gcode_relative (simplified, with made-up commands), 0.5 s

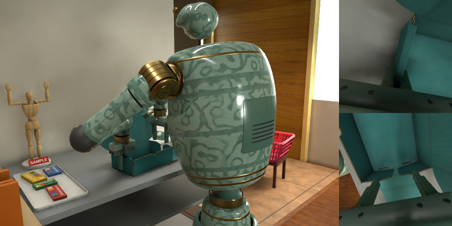R 467 -53 826, 0 0 -100, 100 10 0, 76. L 441 186 749, 9 -1 -100, 10 -99 2, 9. Base. Camera -623 766 1209, 77 -62 -18, -63 -78 -2

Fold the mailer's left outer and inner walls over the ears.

T2 G91 G1 X0.6 Y0.4 Z0.5 A0.9 B0.1 C0.0 S4.1
